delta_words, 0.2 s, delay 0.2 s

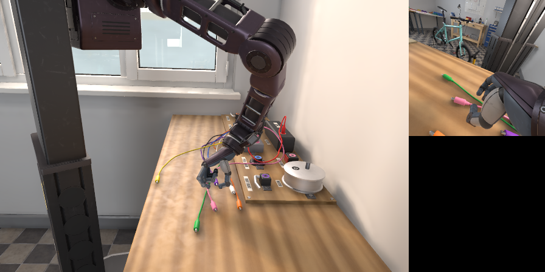R 39 384 607, 3 90 -44, -100 0 -6, 11, tips 14 23 91, 14 56 91, 5 36 62, -8 33 56, -18 33 50. Base. Camera 420, 1 36 93, 100 -3 0

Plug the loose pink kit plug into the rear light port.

R left 1 down 23 near 26 ccw 7t500500500i500500500m500500500l500500499 B500500500
